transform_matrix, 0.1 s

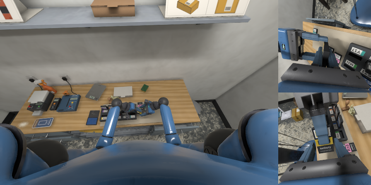R 395 -40 179, 0 71 -70, 100 0 0, 62. L 397 -19 188, 0 -71 -71, 1 71 -71, 18. Base. Camera 100 -4 947, 54 -3 -84, -6 -100 0
right matrix: -0.001 1.000 0.001 0.395 0.704 0.000 0.710 -0.040 0.710 0.002 -0.704 0.179; gripper: 0.062
left matrix: -1.000 0.005 -0.004 0.397 0.006 0.708 -0.707 -0.019 -0.001 -0.707 -0.708 0.188; gripper: 0.018
base: 0.000 0.000 0.000

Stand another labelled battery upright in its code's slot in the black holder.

right matrix: -0.013 1.000 0.000 0.396 0.710 0.009 0.704 -0.057 0.704 0.010 -0.710 0.192; gripper: 0.058
left matrix: -1.000 0.007 -0.003 0.396 0.007 0.707 -0.707 -0.016 -0.003 -0.707 -0.707 0.191; gripper: 0.015
